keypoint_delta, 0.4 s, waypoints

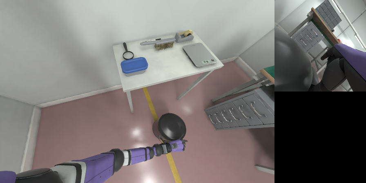R 361 863 -52, 67 75 2, 72 -65 22, 48, tips 15 1 122, 15 93 121, 6 36 87, -9 31 79, -18 32 70. Base. Camera 1268, 0 90 43, 100 0 0

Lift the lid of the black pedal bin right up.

R476455523544471487515470513t501501500i501499500m500500500r500500499l500500501 B500500500
